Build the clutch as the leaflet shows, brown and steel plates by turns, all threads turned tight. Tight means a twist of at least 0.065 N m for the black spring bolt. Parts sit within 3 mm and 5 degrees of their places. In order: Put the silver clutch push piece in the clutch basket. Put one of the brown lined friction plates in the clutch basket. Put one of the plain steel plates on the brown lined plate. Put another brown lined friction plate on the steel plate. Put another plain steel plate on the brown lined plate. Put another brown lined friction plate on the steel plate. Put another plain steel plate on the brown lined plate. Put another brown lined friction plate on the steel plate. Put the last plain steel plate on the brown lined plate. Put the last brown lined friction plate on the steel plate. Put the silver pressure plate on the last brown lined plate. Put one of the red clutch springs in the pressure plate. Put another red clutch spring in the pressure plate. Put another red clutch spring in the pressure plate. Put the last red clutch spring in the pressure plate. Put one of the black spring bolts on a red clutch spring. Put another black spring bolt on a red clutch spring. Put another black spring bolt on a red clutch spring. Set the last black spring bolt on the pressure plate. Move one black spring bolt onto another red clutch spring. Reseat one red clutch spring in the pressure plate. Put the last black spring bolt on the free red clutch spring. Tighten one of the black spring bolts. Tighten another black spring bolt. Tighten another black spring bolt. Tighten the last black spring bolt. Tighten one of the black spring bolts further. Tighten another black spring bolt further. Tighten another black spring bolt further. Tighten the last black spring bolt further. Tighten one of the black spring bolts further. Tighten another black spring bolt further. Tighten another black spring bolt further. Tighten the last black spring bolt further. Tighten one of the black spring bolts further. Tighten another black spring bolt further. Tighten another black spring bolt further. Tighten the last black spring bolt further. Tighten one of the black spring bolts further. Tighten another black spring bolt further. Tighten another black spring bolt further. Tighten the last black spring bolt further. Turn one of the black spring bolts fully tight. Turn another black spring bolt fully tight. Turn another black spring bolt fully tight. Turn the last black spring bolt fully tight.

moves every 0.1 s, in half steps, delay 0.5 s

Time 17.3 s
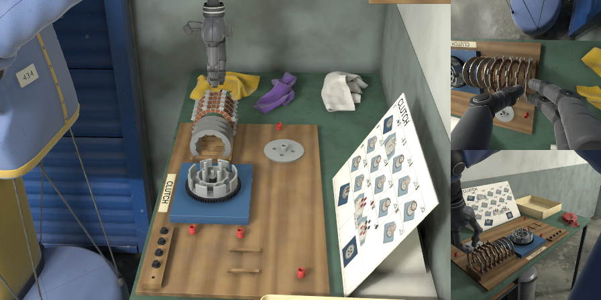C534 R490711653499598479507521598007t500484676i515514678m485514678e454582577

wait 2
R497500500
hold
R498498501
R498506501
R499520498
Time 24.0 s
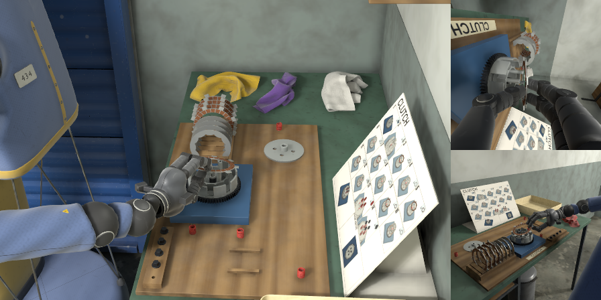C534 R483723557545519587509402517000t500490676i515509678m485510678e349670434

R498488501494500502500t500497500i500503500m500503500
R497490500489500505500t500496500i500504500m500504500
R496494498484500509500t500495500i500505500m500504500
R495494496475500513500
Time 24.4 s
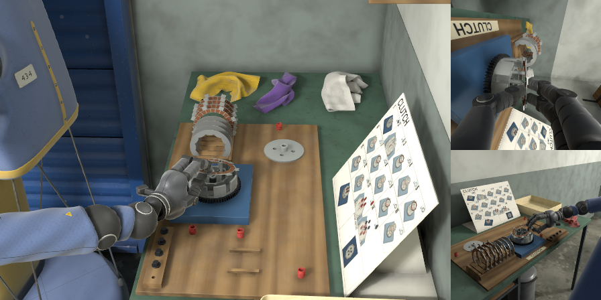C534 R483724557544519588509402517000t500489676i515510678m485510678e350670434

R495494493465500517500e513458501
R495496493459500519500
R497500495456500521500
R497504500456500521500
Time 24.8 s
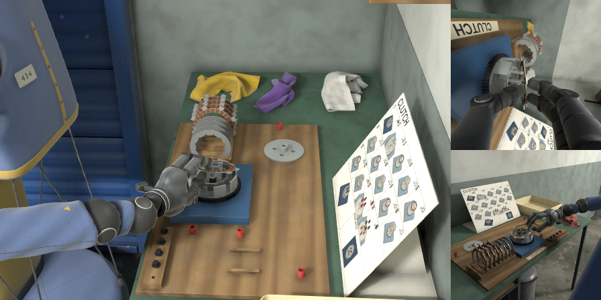C534 R483723556543524587511403522006t500485676i515513678m485514678e349668434

R500502503460500520500
R500494507464500518500e573444517
R501486509467500516500
R501474509473500514500
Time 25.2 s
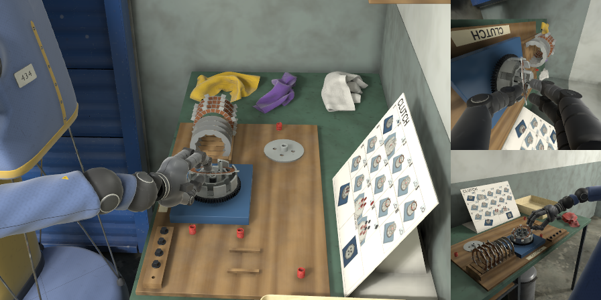C534 R482723554539549578522413544012t500482676i515516678m485516678e354659434

R503462515478498510500t500502501i500498500m500498500
R506452540480488509500t500504499i500496499m500497499
R510446566477478509500t500502500i500498500m500498500e605418549
R513450596479466508500t500505498i500495498m500496499e626416566
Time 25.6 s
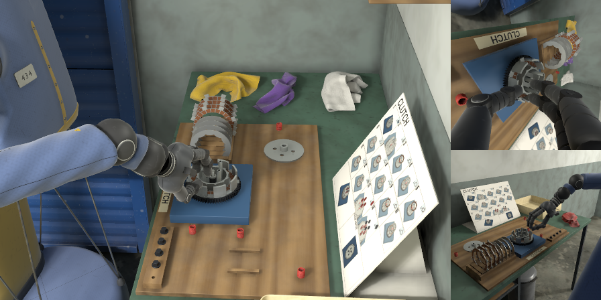C534 R482724554531572562532431564012t500482676i515516678m485516678e368649437

R513460613485460506500t500499500i500499500m500501500e626428573
R509474618486462505500t500499501i500501501m500500501e627458577
R507478615485470503500i500502501m500501501e629488580
R505488609481480504500e626492586
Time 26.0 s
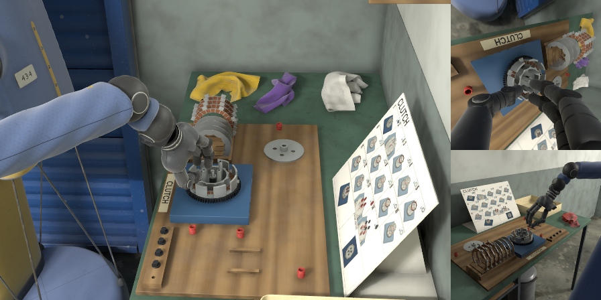C534 R482717558523583551533444576007t500484676i515514678m485514678e385636444

R505496601480488502500e611468596
R503508585481494501500
R502516562486496500500
R500520532
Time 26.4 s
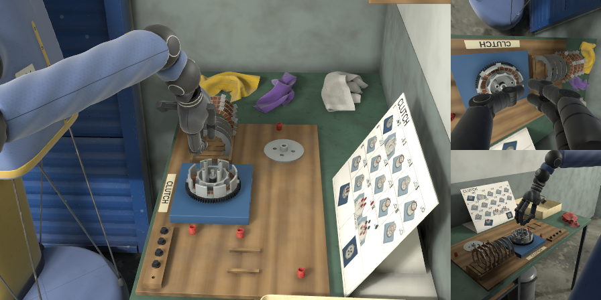C534 R485710580507589544514455588006t500485676i515513678m485514678e412625460

R499520513
R498514504
hold
hold
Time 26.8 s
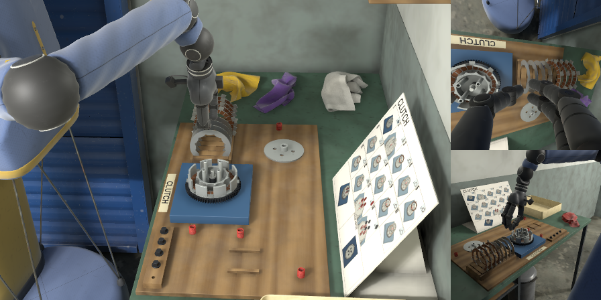C534 R486711599502595532507468594007t500484677i515514678m485514678e432619478

hold
R500498503
hold
hold
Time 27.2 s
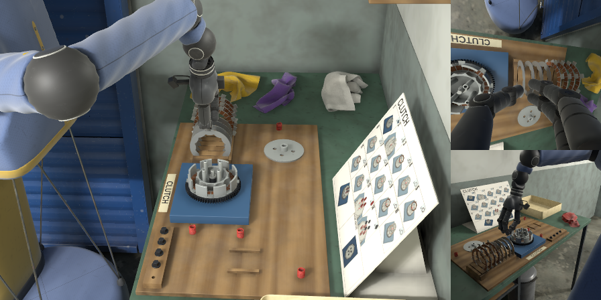C534 R486714601502595531507469595007t500484677i515514678m485514678e434620480

hold
R498512504
R499526506
R501532504
R501528502
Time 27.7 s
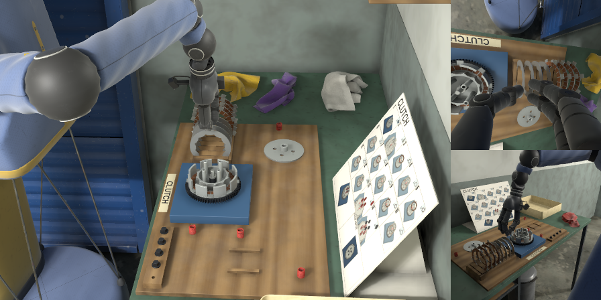C534 R486715602502595531507469595007t500484677i515514678m485514678e434620480

R498522501
R497518502t500505500i500495500m500495500e502510499
R498510504
Rt500506500i500494500m500494500
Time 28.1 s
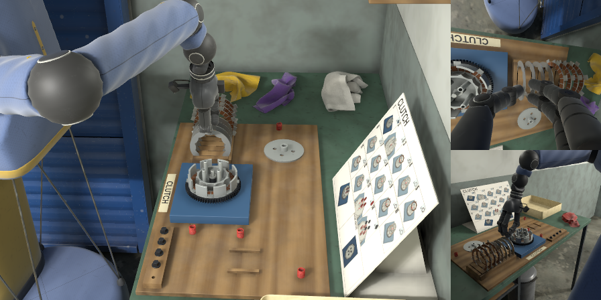C534 R487719602502595531507469595007t500484677i515514678m485514678e436623480

Rt500502499i500498499m500498499
R500494503497502500500t500508496i500494497m500494497
R501484504488502501500t500514492i500489494m500489494
R500470507478500500500t500518491i500486493m500485493
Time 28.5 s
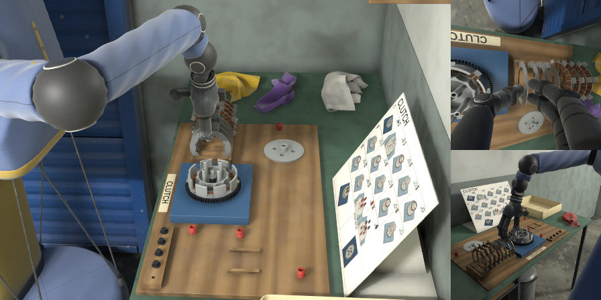C534 R486723602502595531507469595001t500487677i515511679m485511679e436625480

R499454508476500500500
R496446505480500502500i500486494
R497434485496500501500e477460494
R499430464514500500500e440492435
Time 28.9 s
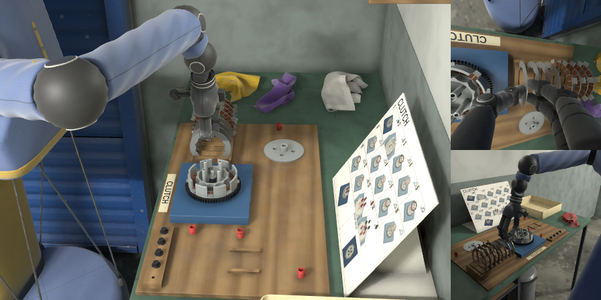C534 R487723602502596528507472596000t500490676i515510678m485510678e438623482

R500442444530500498500e408516393
R500464441538500498500e400548382
R502474443540500499500e399574380
R503484442542500497500e397594384
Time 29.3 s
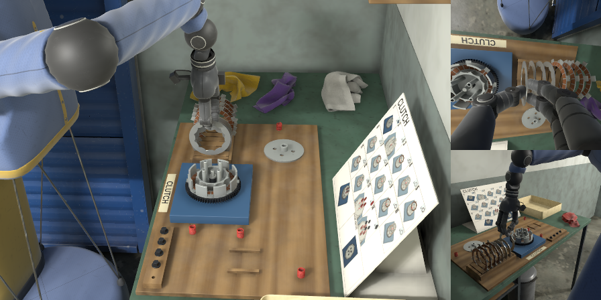C534 R487712602501599517507483598000t500491675i515509677m485509678e439611490

R504496439547500497500e390604391
R501510438547498497500e389610400
R500518434551500496500e385620412
R502524430557500497500e380610423
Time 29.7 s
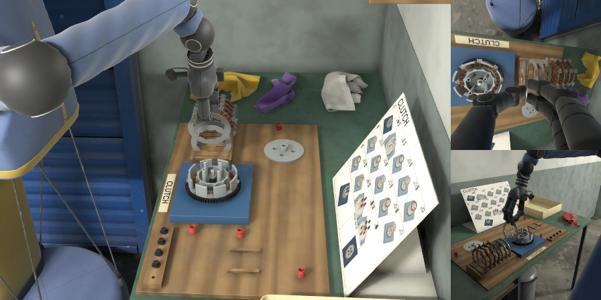C534 R487703590503592540507460591000t500491675i515509677m485509678e420618468

R502534423563500495500e376594438
R502542423564500494500e391574456
R502548426563500495500e419566471
R500548441552500498500e451562483
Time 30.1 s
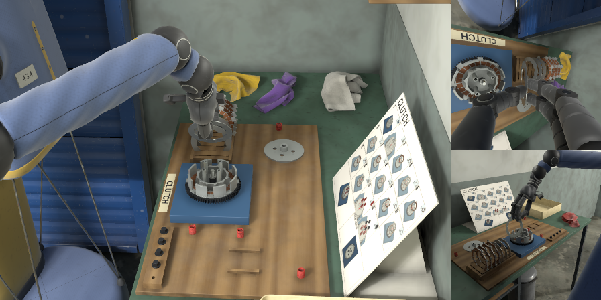C534 R487704578505574567505432573000t500491675i515509677m485509678e398640448

R500546458539502497500e470560489
R498538477523502498500e485550493
R496532491512500499500e494540499
R497524500504500499500e500526500
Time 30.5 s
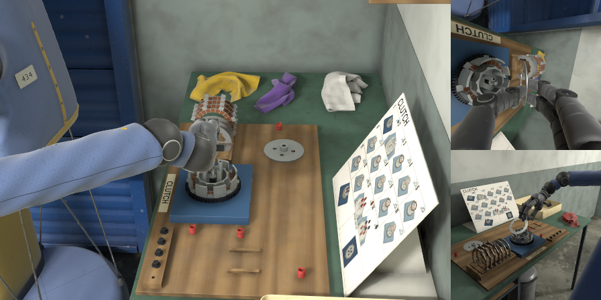C534 R488711563506538592503408538000t500491675i515509677m485509678e377655439

R500520503e504518499
R500510503
R500504503
hold
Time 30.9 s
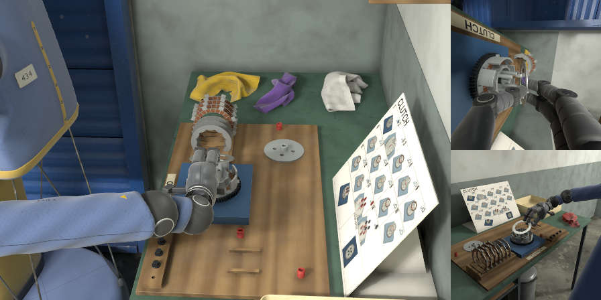C534 R488719556507520598502402520000t500491675i515509677m485509678e373664437

hold
R498502504
R498508504
R498512504
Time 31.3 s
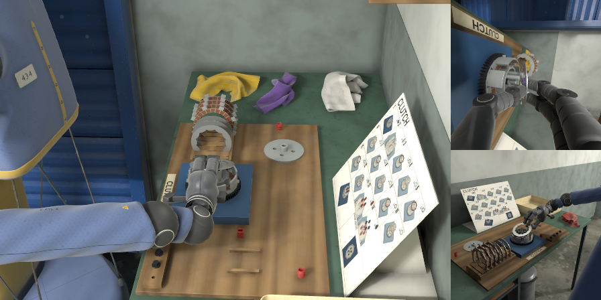C534 R488722556507519598501402519000t500491675i515509677m485509678e373666437

R498510504t500512494i500489495m500489495
R500502503t500504499i500496499m500496499
R501494502t500499500i500501500m500501500
R500488500t500498500i500502500m500502500
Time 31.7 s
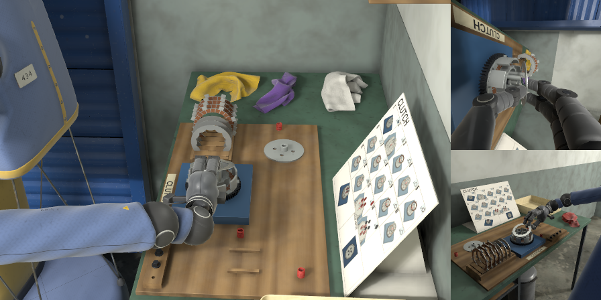C534 R488723556507519598501402519000t500491675i515509677m485509678e374667437

R498488501496500501500t500497499i500503499m500503499
R497490500488500501500t500496500i500504500m500504500
R499492498481498501500t500495500i500505500m500505500
R498492490471498501500t500496501
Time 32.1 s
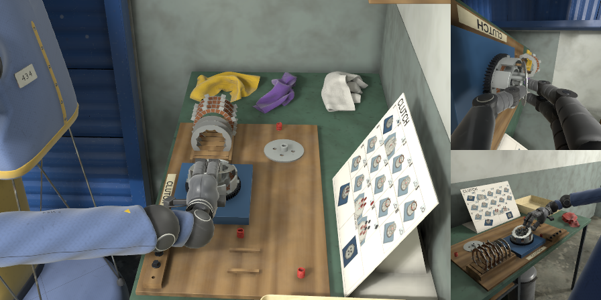C534 R488724556507519598501402519000t500489676i515510678m485510678e374667438

R499490484461500503500
R500486486446500503500e520432508
R498488494437500505500e539436517
R497496502429500506500e568430531
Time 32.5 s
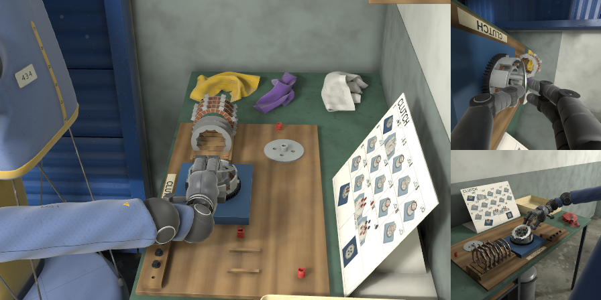C534 R488723555507528596502404528008t500484676i515515678m485515678e374663438

R499508508423500505500
R501518512427498504500
R501526512439498504500e598416561
R500524510456500504500
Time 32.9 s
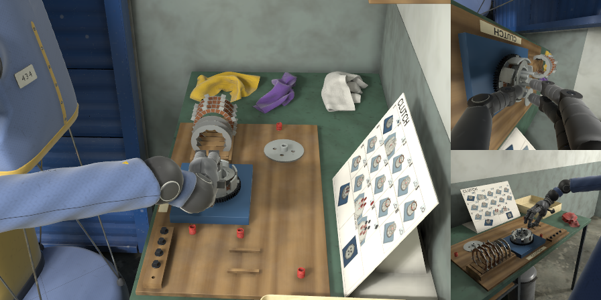C534 R488723552506556582504417556011t500483676i515516678m485516678e378651439

R497518507468500503500
R498510504481500501500
R499500506488500501500
R499480506493500500500
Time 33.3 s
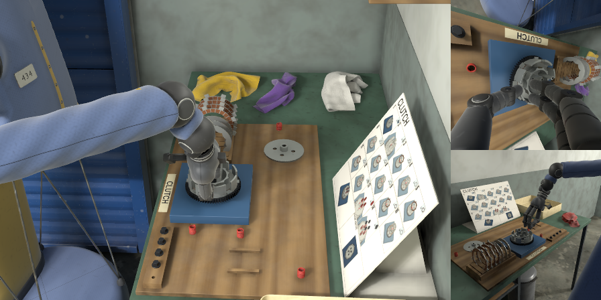C534 R488727553504588548506452588011t500483676i515516678m485516678e396634449

R499456508
R498428521497500500500e500460514
R496408539t500502500i500498500m500498500e506448523
R494412575503500500500t500503499e518458526
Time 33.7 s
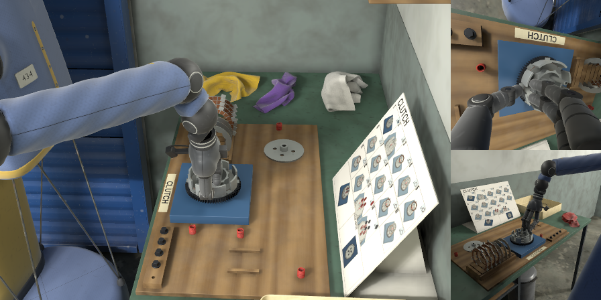C534 R488730553502594533507466594011t500483676i515516678m485516678e404628454

R490434607507500500500t500501500i500499500m500499500e531476527
R489456627t500504499i500498499m500498499e552482539
R493466629t500500501i500499500m500499500e568480555
R497474632494500502500t500503499i500498499m500497499e589480575
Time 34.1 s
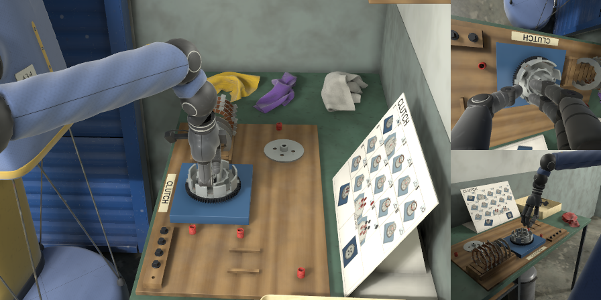C534 R488718556503595531507469595011t500483676i515516678m485516678e405620457

R499482628487500502500t500498501i500500501m500500501
R500492619481500501500
R501494607478500500500
R503496598477500502500e579448630
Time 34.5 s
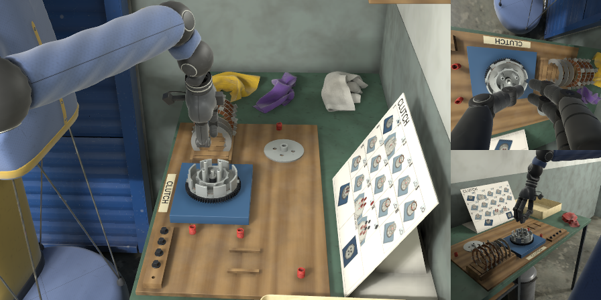C534 R486707580503594533507466594005t500486676i515514677m485514677e415614467

R503498595477500502500e570448639
R503500595474500501500e564452648
R504502593474500501500e558460652
R505502591474500501500e550464655
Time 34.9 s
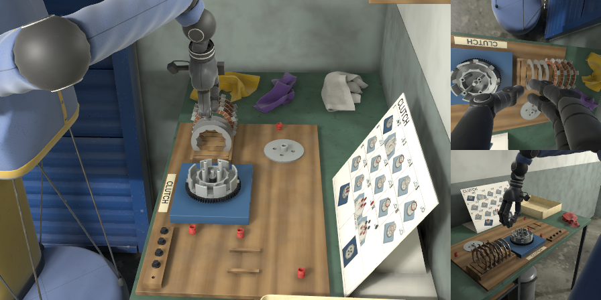C534 R487705604502598521508479597007t500485677i515514678m485514678e436606490

R504504590474500501500e542470658
R504504590474500501500e531474664
R503506585476500500500e511464663
R502514577480500499500e489452656
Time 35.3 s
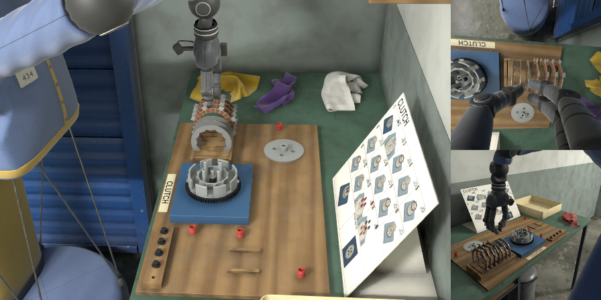C534 R488705623500600503508497600007t500484677i515514678m485514678e450595521

R501520550487500499500e482458615
R500522524e489478561
R499518506e493490522
Re492490510
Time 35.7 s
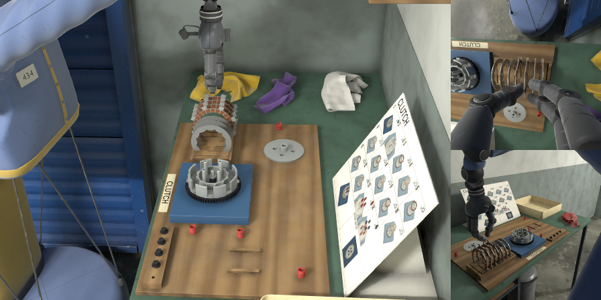C534 R490707640498599485508515599007t500484677i515514678m485514678e456588555

R497500500e493492505
Re498494504
hold
R498498501500500500500
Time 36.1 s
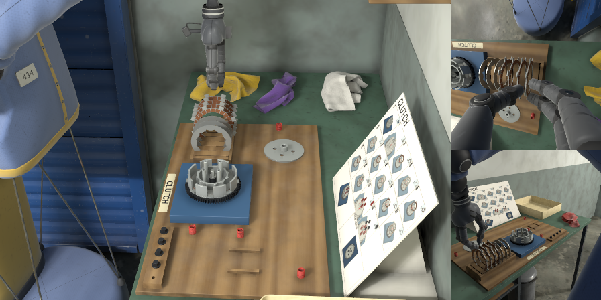C534 R490711647498598479508521597007t500484677i515514678m485514678e453581572

hold
hold
hold
R500500500
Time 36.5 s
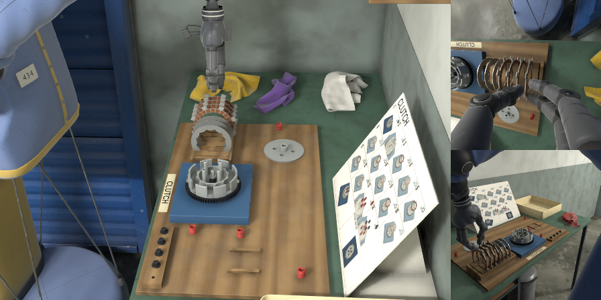C534 R490711647498598479507521598007t500484677i515514678m485514678e452580572

hold
hold
hold
R499510498
R499524496
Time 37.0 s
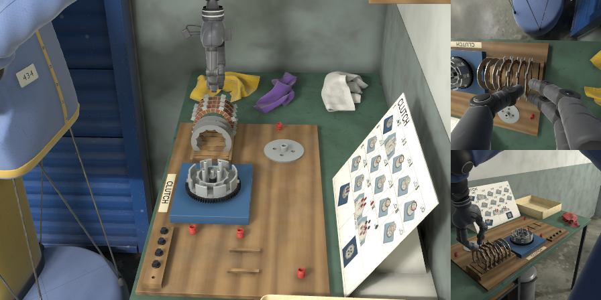C534 R490711647498598479507521598007t500484677i515514678m485514678e452580572

R499532498
R498530504
R497524507
R498518504t500505500i500495500m500495500
R498510501m500494500
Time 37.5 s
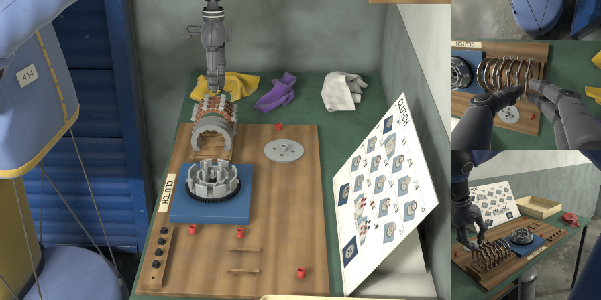C534 R490713646498598479508521598007t500484677i515514678m485514678e453581572

R497502500t500506500i500494500
R497498500t500503499i500497499m500497499
R497496500502500499500t500510495i500493496m500493496
R498486497512500499500t500517491i500487494m500487494
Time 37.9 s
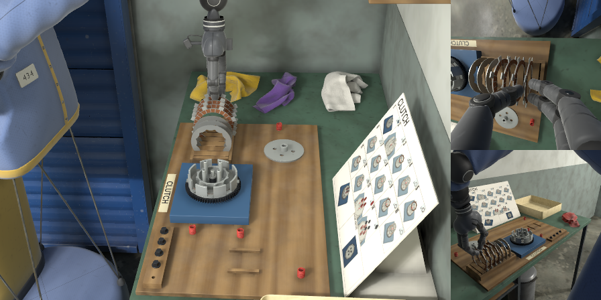C534 R490719646498598479508521598007t500484677i515514678m485514678e456585573

R499472496523500498500t500519490i500486493m500486493
R499460491528500498500i500485494m500485494e492500394
R497452492526500499500m500485493e485496401
R498430497519502499500e475484425
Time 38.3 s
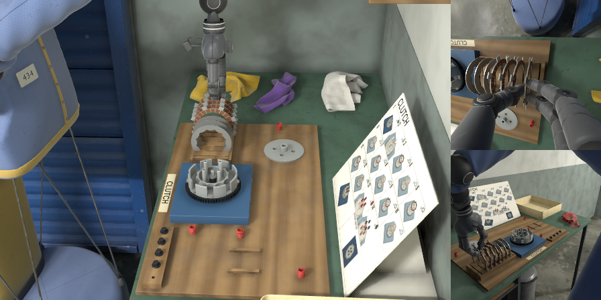C534 R490720646498598480508521598000t500488677i515510679m485510679e456585572

R498414497513502498500e464470445
R495406493520506498500e454466420
R494410485532510497500e454490374
R492432467538512495500e462526344
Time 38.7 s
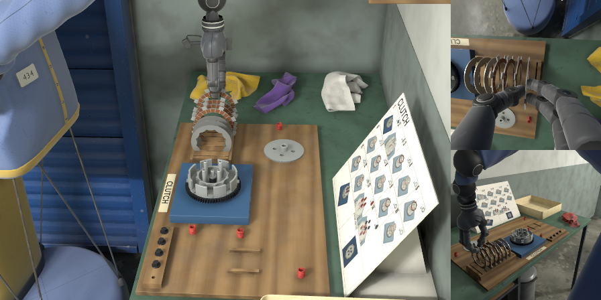C534 R490713645500600497508503600000t500490676i515510678m485510678e454585553

R492458450538512495500e462550334
R492476440537512494500
R491484438535510495500
R489490432533510494500
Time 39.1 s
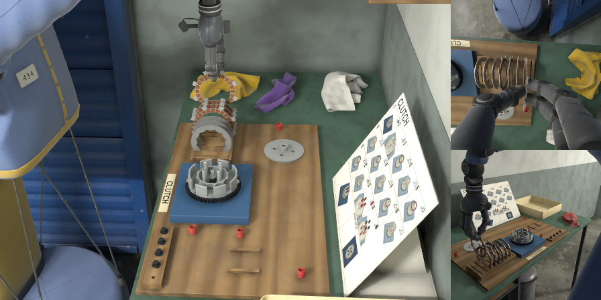C534 R490698644502600509511491599000t500490676i515510678m485510678e444579535

R488498423530508494500e431580353
R487504419529508492500e421580362
R488506416527508493500e416588369
R488510413527508493500e407592377
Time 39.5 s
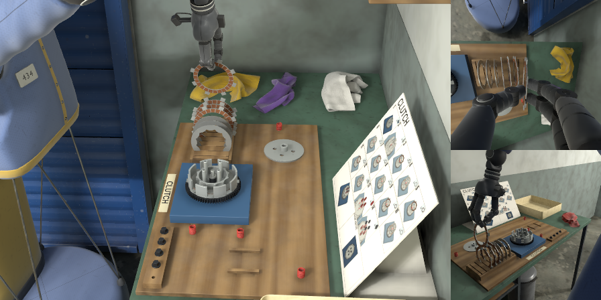C534 R488689634508594534518465592000t500490676i515510678m485510678e435590502

R490512412525508494500
R488516413526508492500
R488518413526508492500e386604399
R490522412526508492500e381598413
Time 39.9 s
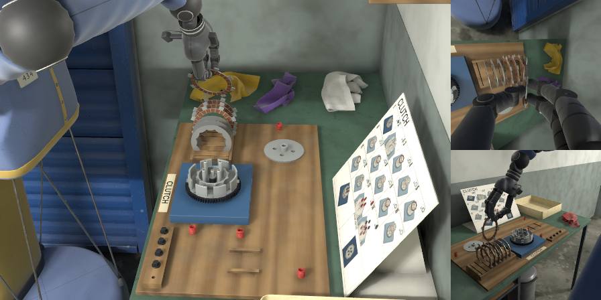C534 R486689618516584552521445581000t500490676i515510678m485510678e419606474

R491528411529508492500e373600423
R494534411530510491500
R496544407532510487500
R500558402536510485500
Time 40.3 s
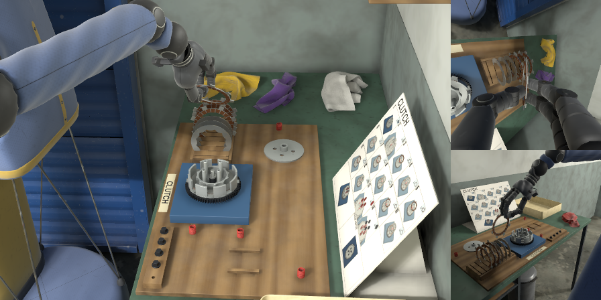C534 R484692600524572566522430568000t500490676i515510678m485510678e398625452

R501570404537510484500t500517492i500485492e374598466
R502570416537510484500
R500560437531506485500
R498550455522502490500
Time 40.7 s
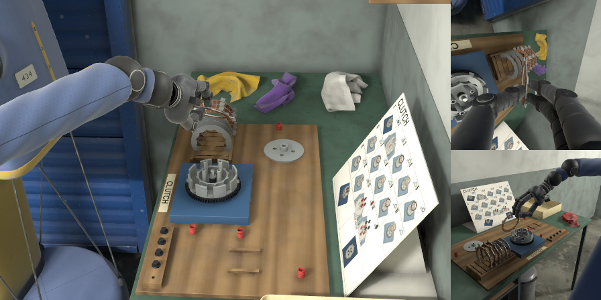C534 R483698582532555577521417551000t500490676i515510678m485510678e372646438

R498538472514500492500
R498530487509500496500
R499526496
R500520500
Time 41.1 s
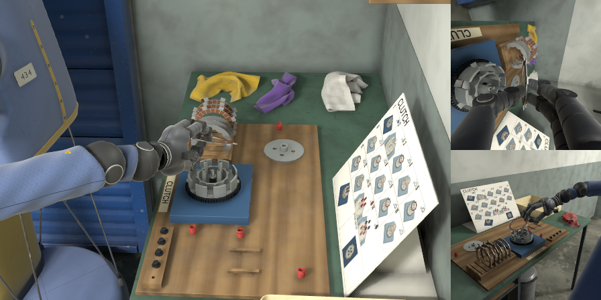C534 R483712562543527586512404524000t500490676i515509678m485510678e352663434

R500514503
R498508504
hold
R498498501
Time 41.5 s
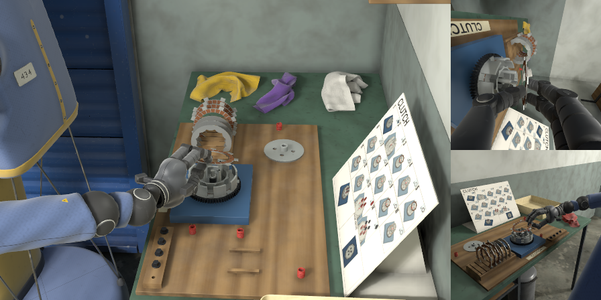C534 R483719557544519588509402517000t500490676i515510678m485510678e349667434

hold
hold
hold
hold
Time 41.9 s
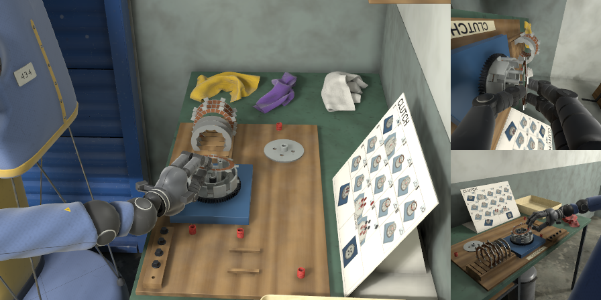C534 R483722557544519588509402517000t500490676i515510678m485510678e350668434

hold
R499496506
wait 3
R497502502
R497508502
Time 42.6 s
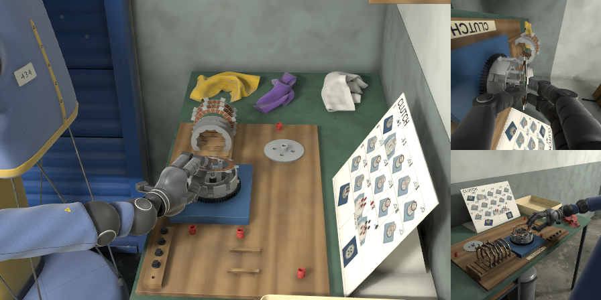C534 R483722557544519588509402517000t500490676i515510678m485510678e350668434

R500510503
R500508503t500512495i500488495m500488495
R500500503t500504498i500496498m500496498
R498494501t500499500i500501500m500501500
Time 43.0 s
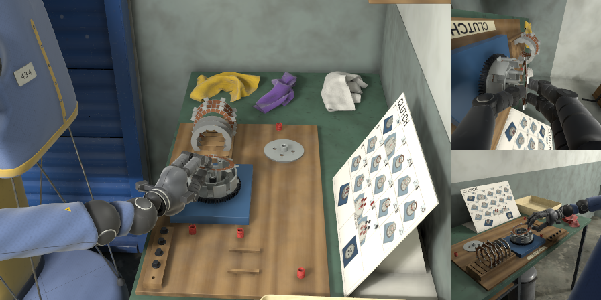C534 R483722557544519588509402517000t500490676i515510678m485510678e350668434

R498490501497500500500t500498500i500502500m500502500
R498490501496500501500t500497500i500503500m500503500
R498490501491500504500t500496500i500504500m500504500
R496492498484500509500t500495500i500504500m500504500
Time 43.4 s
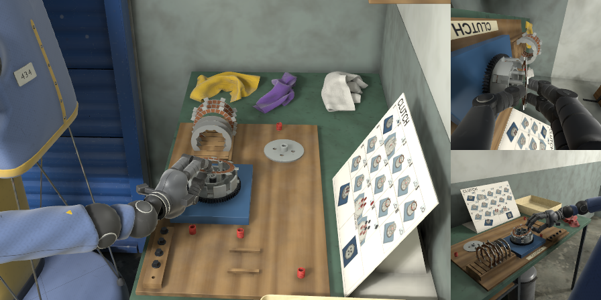C534 R483724557544519588509402517000t500490676i515510678m485510678e350669434

R495492493475498513500
R494494492465500517500i500502500m500502500
R495496493458500520500
R496502498454500522500e547446504
